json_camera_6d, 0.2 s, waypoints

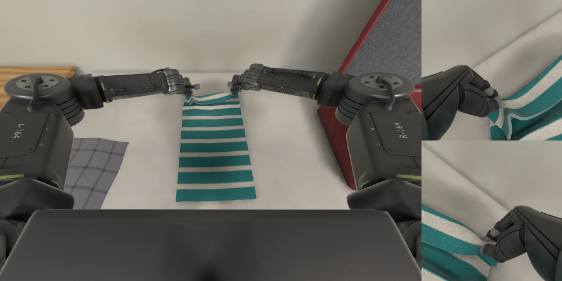R 103 -230 696, -18 41 90, -7 -91 40, 1, tips 13 26 105, 17 41 105, 2 40 106, -11 38 102, -23 40 92. L -95 -213 682, 17 38 91, 7 91 -40, 0, tips 13 -35 104, 19 -40 104, 3 -44 106, -10 -38 102, -23 -40 92. Base. Head 0 60. Camera 1284, 0 -50 -87
{"right": {"position": [0.103, -0.230, 0.696], "rotation": [-0.982, -0.009, -0.189, -0.069, -0.913, 0.401], "gripper": 0.001, "thumb": [0.013, 0.026, 0.105], "index": [0.017, 0.041, 0.105], "middle": [0.002, 0.040, 0.106], "ring": [-0.011, 0.038, 0.102], "little": [-0.023, 0.040, 0.092]}, "left": {"position": [-0.095, -0.213, 0.682], "rotation": [0.983, -0.131, -0.127, 0.070, 0.914, -0.399], "gripper": 0.000, "thumb": [0.013, -0.035, 0.104], "index": [0.019, -0.040, 0.104], "middle": [0.003, -0.044, 0.106], "ring": [-0.010, -0.038, 0.102], "little": [-0.023, -0.040, 0.092]}, "base": [0.000, 0.000, 0.000], "head": [0.002, 1.048]}

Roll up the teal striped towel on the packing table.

{"right": {"position": [0.104, -0.233, 0.695], "rotation": [-0.982, -0.007, -0.190, -0.069, -0.917, 0.394], "gripper": 0.000, "thumb": [0.015, 0.050, 0.096], "index": [0.016, 0.027, 0.098], "middle": [0.004, 0.032, 0.102], "ring": [-0.010, 0.038, 0.102], "little": [-0.023, 0.040, 0.092]}, "left": {"position": [-0.095, -0.215, 0.682], "rotation": [0.985, -0.118, -0.125, 0.061, 0.918, -0.391], "gripper": 0.000, "thumb": [0.014, -0.051, 0.096], "index": [0.017, -0.033, 0.102], "middle": [0.004, -0.037, 0.102], "ring": [-0.010, -0.039, 0.102], "little": [-0.023, -0.040, 0.092]}, "base": [0.000, 0.000, 0.000], "head": [0.000, 1.048]}
